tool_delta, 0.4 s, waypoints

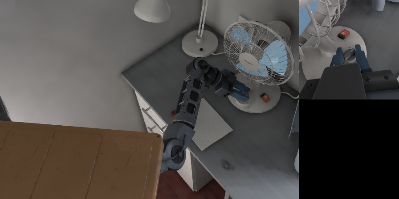R 227 1033 693, 80 55 -22, -26 -1 -97, 31. Camera 1092, -12 82 56, 99 15 0

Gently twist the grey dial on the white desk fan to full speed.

R500500500491503507497
